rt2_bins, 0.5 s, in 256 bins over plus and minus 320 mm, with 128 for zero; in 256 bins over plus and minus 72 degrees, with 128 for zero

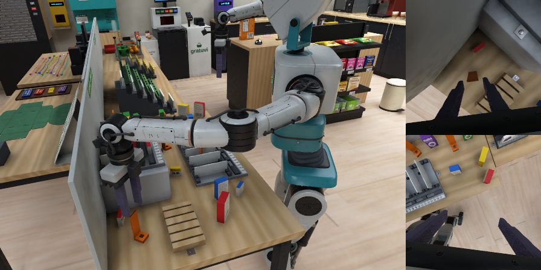R 400 -334 291, 0 0 -100, 0 -100 0, 128. L 528 516 130, 0 -1 -100, -19 -98 1, 48. Base. Camera 176 1070 706, 20 -85 -49, -98 -22 -3

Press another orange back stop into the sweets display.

0 128 128 128 128 128 128 0 129 129 122 128 128 127 160 128 128 128
